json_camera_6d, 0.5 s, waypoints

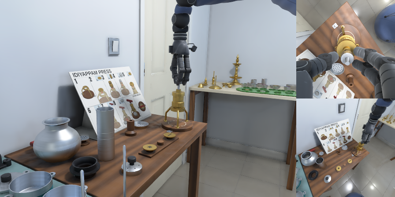R 139 -85 1029, -1 98 20, 29 20 -94, 30, tips 0 -27 176, 15 26 178, -15 25 178. Base. Camera 355, 1 -98 -21
{"arm": {"position": [0.139, -0.085, 1.029], "rotation": [0.957, -0.053, 0.286, 0.291, 0.198, -0.936], "gripper": 0.030, "thumb": [0.000, -0.027, 0.176], "index": [0.015, 0.026, 0.178], "middle": [-0.015, 0.025, 0.178]}, "base": [0.000, 0.000, 0.000]}

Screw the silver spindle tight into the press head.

{"arm": {"position": [0.137, -0.085, 1.027], "rotation": [0.309, -0.193, 0.931, 0.951, 0.075, -0.300], "gripper": 0.030, "thumb": [0.000, -0.026, 0.176], "index": [0.015, 0.025, 0.178], "middle": [-0.015, 0.025, 0.178]}, "base": [0.000, 0.000, 0.000]}
